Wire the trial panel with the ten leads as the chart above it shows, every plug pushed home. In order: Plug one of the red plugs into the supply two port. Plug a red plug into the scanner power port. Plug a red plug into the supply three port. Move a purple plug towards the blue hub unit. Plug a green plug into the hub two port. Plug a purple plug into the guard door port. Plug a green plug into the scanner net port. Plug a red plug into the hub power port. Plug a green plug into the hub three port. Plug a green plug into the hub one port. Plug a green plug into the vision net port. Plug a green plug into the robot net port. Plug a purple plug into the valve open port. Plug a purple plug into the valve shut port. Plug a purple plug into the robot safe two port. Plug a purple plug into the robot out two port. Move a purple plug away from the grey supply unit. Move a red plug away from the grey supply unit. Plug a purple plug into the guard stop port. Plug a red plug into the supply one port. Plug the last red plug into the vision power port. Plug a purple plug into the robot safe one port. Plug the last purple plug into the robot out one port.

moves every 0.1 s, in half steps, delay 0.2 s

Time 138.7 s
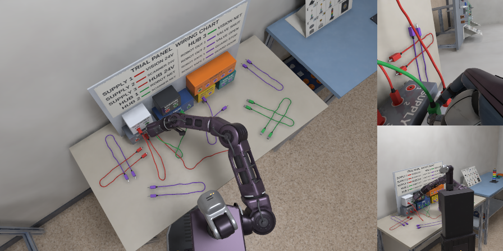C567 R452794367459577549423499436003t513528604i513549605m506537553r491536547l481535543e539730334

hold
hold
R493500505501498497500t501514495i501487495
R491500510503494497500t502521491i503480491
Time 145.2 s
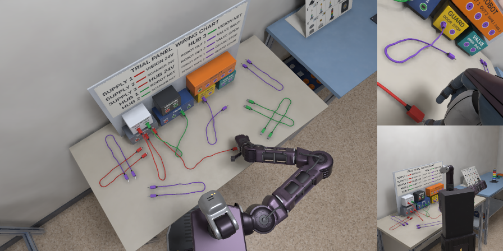C567 R560817353507600501479500598016t513519604i513560605m505537562r492534555l482533550e623747311

R488534498
R488542496499500503500
R490542496499500503500
R492534497
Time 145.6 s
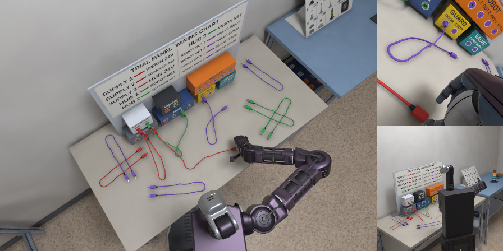C567 R559822353506600501479500598016t513519604i513560605m505537562r492534555l482533550e621751313

R497522499
R497514499
hold
hold
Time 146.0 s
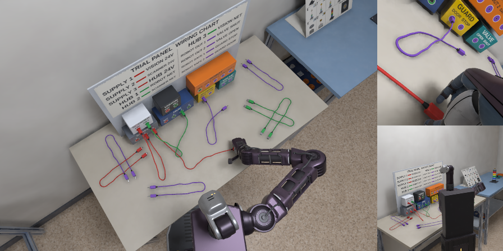C567 R558828353505600501479500598016t513519604i513560605m505537562r492534555l482533550e620754314

hold
Rt500505500i500494500
hold
Rt499505500i500494500
Rt499504500i500494500
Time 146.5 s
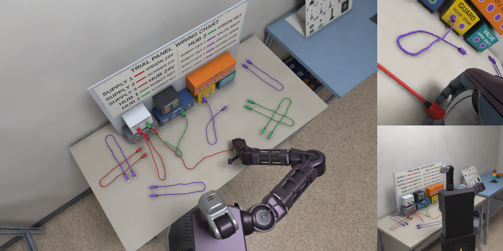C567 R558829352505600501479500598014t513520604i513559606m505537562r492534555l482533550e620754314

Rt500504500i501494500
Rt500504500i501494500
Rt500501500i500497500
Rt501505498i501494497l501500499
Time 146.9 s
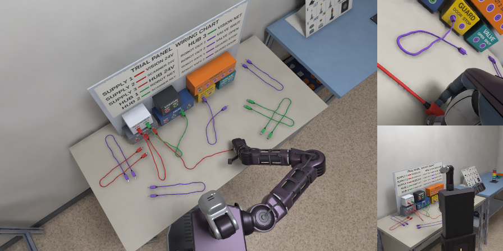C567 R558828352505600501479500598005t512526605i513551606m505537562r492534555l482533550e620754314

Rt501510497i502489496m500500497r500500498l501500498
Rt501513496i502488495
Rr500500498l501500498
Rm500500497r500500498l501500498
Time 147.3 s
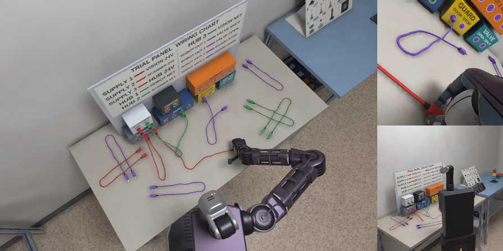C567 R558828352505600501479500598004t513527604i514549605m505537561r492534555l482533549e620754314

Ri502489496r500500498
Rm500500497r500500498l500500498
hold
R498500501500498500500t502511497i502490497m500500498r500500498l500500498
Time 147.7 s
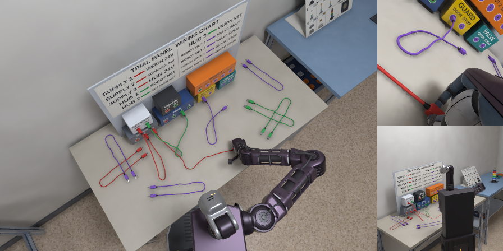C567 R558829352505600501479500598003t512527604i513548605m505537557r492534552l483533547e620754314

R496500502502492495500t501510497i501491497m500500498r500500498
R494500502504486490500t502509497i501492497m500500498r500500498l500501498
R491500504506478483500t501508498r500501498l500501499e493502509
R489500505506472478500t501507498i501493498
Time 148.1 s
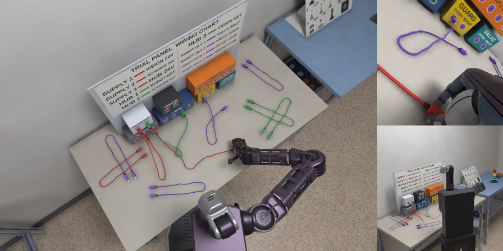C567 R558829353506600502476500597003t513527604i514549605m505537555r492534549l482533545e619754314

R489500505510470477500l500501500
R489500505512468476500i501494498r500501500
R487500505512466476500t501507498m500500501e491506510
R489500505512468478500e491514506
